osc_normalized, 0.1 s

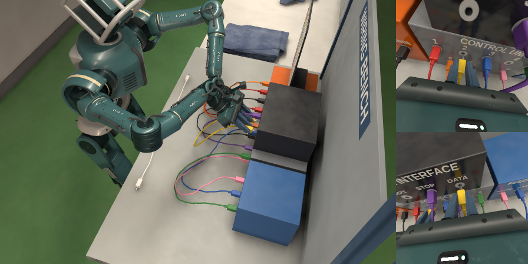R 591 -71 218, 78 0 -63, 0 -100 0, 17. L 587 69 128, 79 1 -62, 0 -100 -2, 17. Base. Camera 643 -926 1166, -17 62 -76, 95 30 3

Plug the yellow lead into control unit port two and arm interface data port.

[0.039, 0.000, 0.001, 0.000, 0.000, 0.000, 1.00, 0.012, -0.001, -0.002, 0.000, 0.000, 0.000, 1.00, 0.000, 0.000, 0.000]
